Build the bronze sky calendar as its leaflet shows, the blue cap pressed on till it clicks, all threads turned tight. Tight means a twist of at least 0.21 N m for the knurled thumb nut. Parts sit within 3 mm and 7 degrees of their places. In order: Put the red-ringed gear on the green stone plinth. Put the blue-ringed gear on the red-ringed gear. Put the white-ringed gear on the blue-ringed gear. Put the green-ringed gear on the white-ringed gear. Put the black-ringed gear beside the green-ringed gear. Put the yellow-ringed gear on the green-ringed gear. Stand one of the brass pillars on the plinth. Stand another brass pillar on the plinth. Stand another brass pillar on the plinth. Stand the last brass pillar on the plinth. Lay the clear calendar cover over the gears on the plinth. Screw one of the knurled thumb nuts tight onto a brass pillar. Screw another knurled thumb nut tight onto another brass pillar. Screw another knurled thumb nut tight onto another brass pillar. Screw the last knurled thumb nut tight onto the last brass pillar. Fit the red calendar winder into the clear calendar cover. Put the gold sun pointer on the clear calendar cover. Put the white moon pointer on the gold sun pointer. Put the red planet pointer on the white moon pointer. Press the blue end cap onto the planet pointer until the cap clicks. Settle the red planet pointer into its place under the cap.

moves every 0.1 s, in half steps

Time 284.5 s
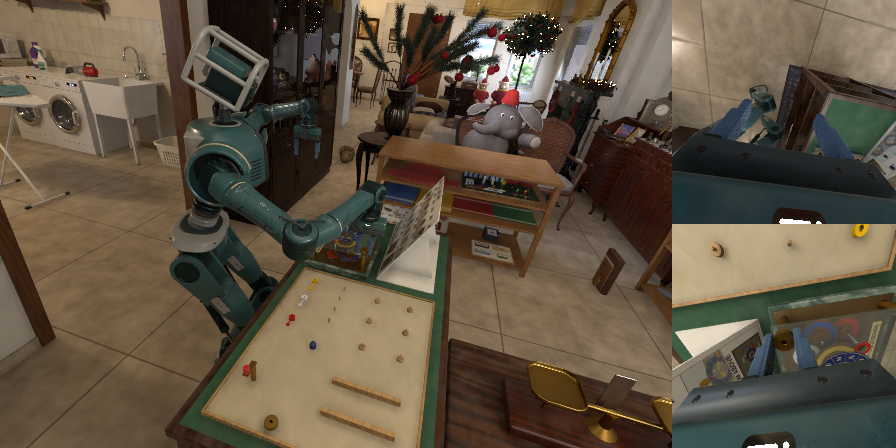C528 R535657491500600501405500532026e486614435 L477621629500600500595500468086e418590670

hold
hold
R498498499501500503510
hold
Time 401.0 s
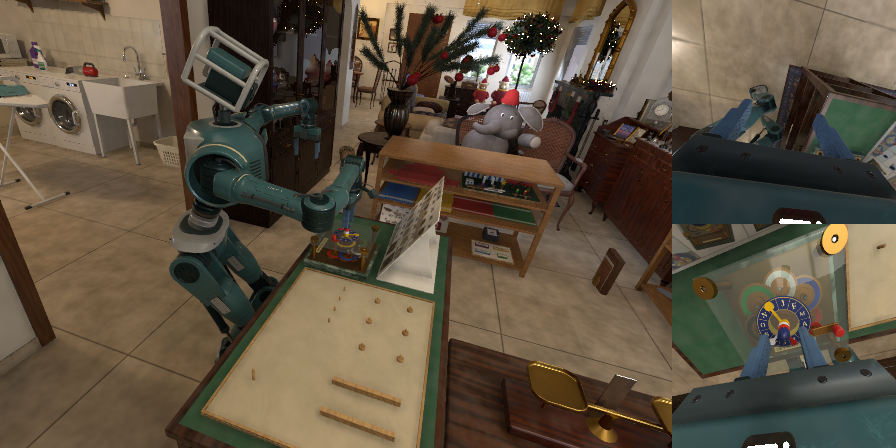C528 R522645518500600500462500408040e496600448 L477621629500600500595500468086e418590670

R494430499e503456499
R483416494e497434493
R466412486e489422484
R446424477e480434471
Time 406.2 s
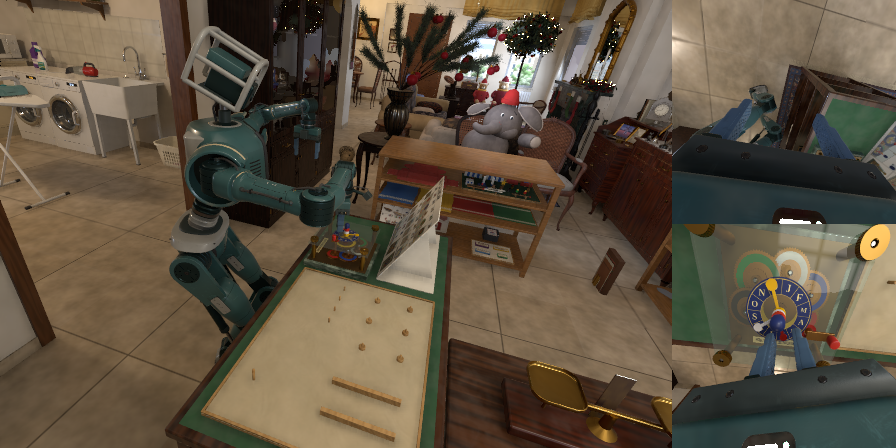C528 R515652518500600500503500400024e495596445 L477621629500600500595500468086e418590670

hold
hold
hold
R500500500500500500476
hold
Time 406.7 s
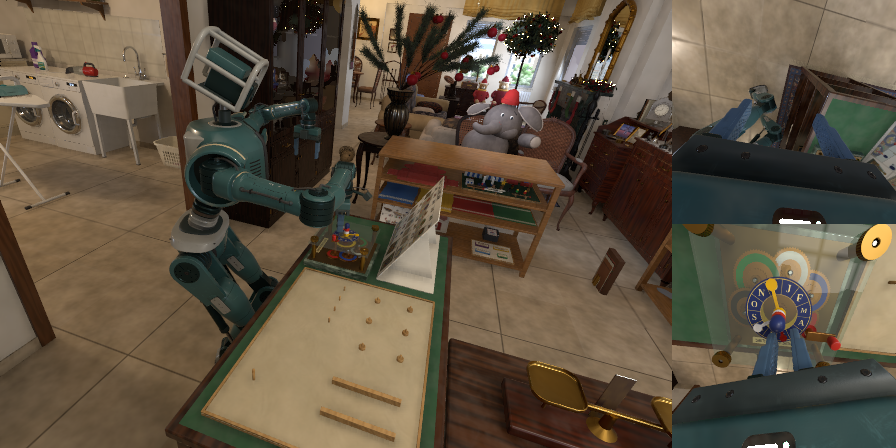C528 R515652518500600500503500400014e495596445 L477621629500600500595500468086e418590670

hold
hold
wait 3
R500500500499498502500
R499500497499494502500
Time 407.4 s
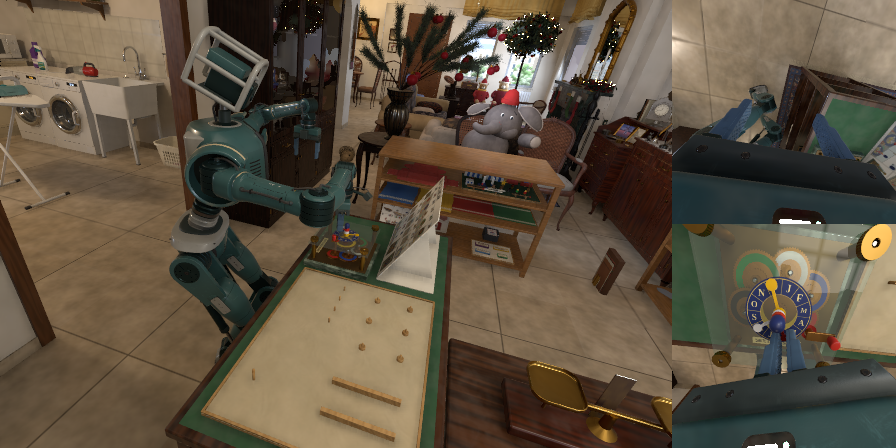C528 R515652518500600500504500400009e495596446 L477621629500600500595500468086e418590670

R499500497500488500500
R500500496500484500500
R500500496500484500500
R501500498500486500500
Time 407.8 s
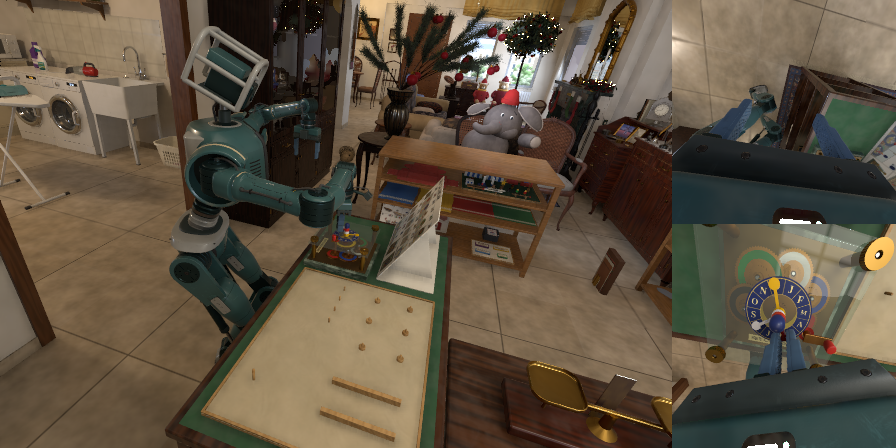C528 R515652517500600500514500401009e495596445 L477621629500600500595500468086e418590670

R501500498500490500500
hold
R500500500500498500500
R500500500
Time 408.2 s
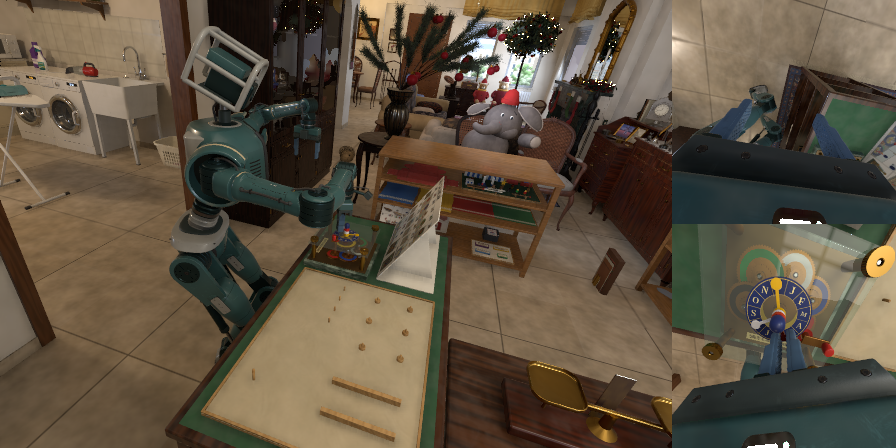C528 R515652517500600500519500402009e495596445 L477621629500600500595500468086e418590670

hold
hold
R500500500500500500515
hold
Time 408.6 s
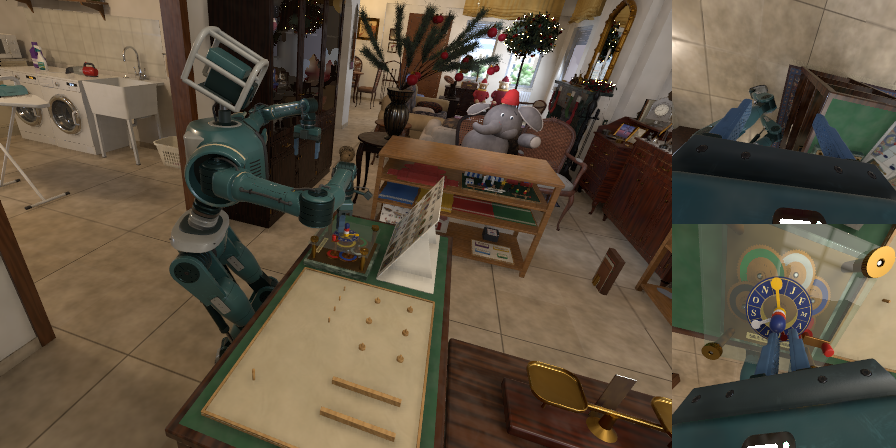C528 R515652517500600500519500402019e495596445 L477621629500600500595500468086e418590670

hold
hold
R500494500
R498486499
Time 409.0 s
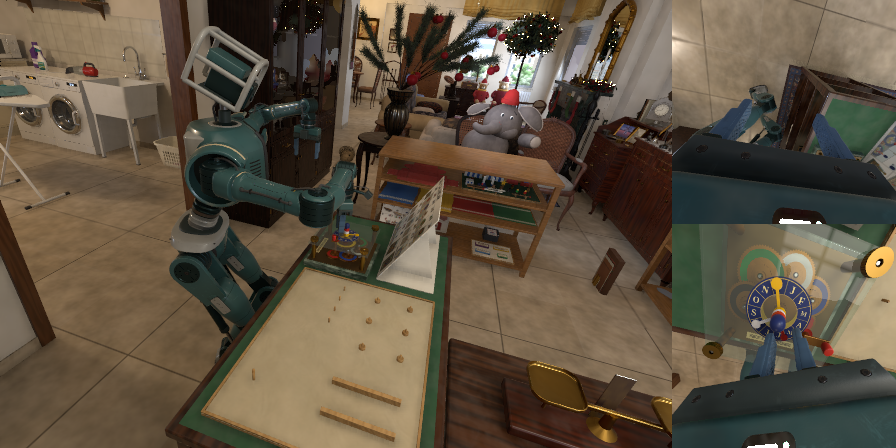C528 R515651517499600500519500402024e495596445 L477621629500600500595500468086e418590670

R498472499
R500460500
R500448500
R500440500
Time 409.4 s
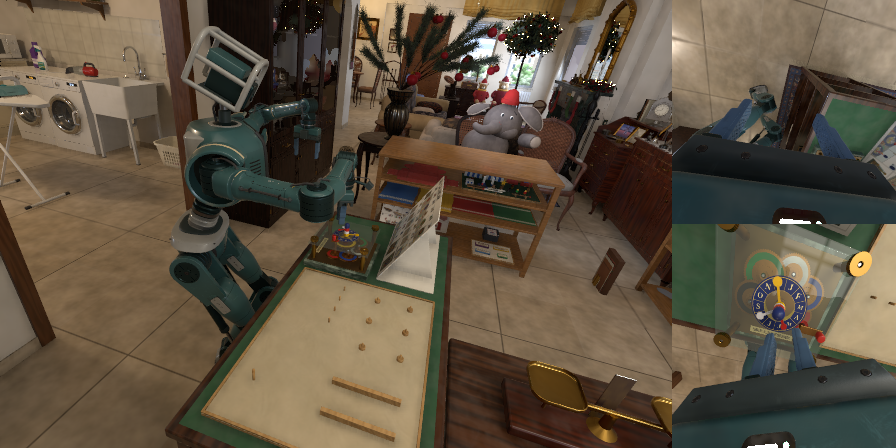C528 R515641517500600500519500402024e494592445 L477621629500600500595500468086e418590670

R500444500e500468504
R500464500e499476502
R500482500
R500492500
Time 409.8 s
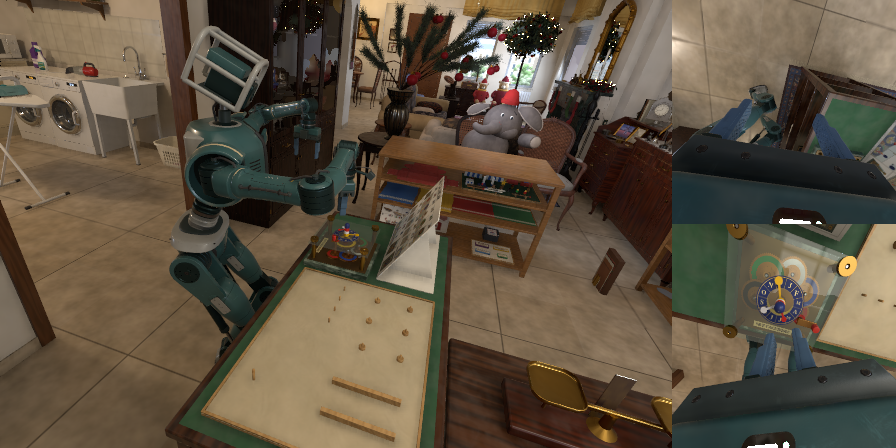C528 R515634517500600500519500402024e494587445 L477621629500600500595500468086e418590670

R500496500
hold
R500498500
hold
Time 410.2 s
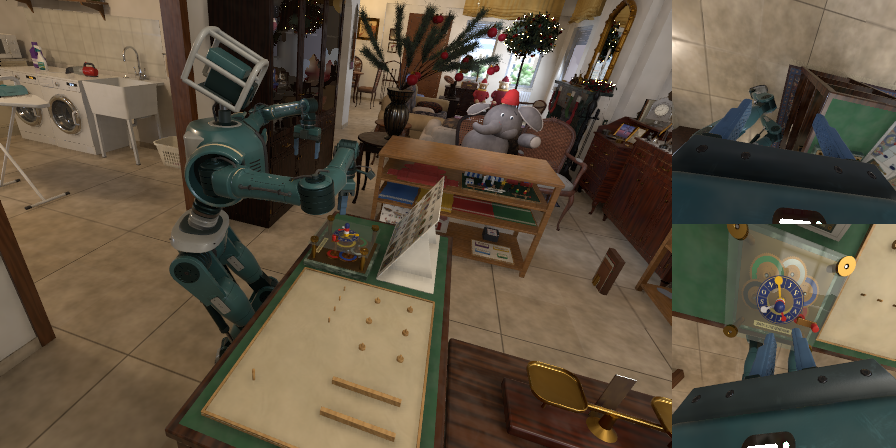C528 R515634517500600500519500402024e494587445 L477621629500600500595500468086e418590670

hold
hold
hold
hold
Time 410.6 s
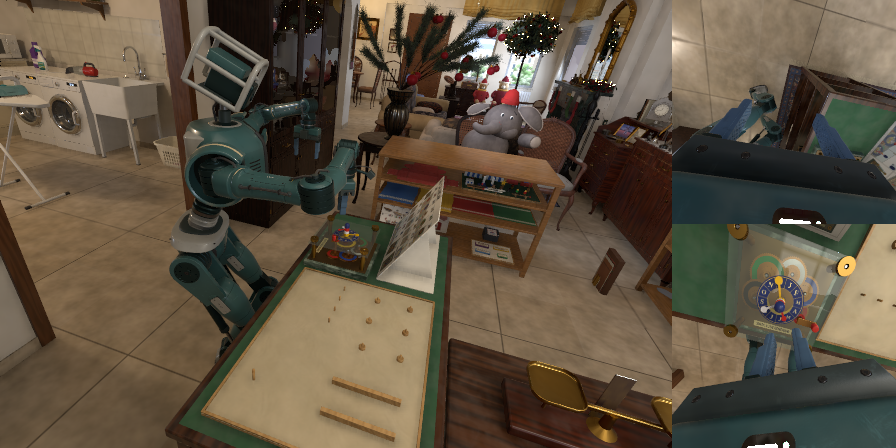C528 R515634517500600500519500402024e494587445 L477621629500600500595500468086e418590670

hold
hold
hold
hold
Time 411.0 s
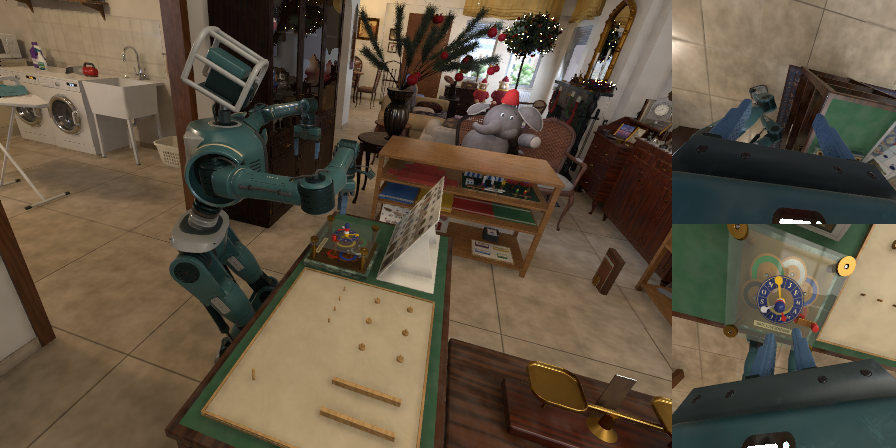C528 R515634517500600500519500402024e494587445 L477621629500600500595500468086e418590670

done
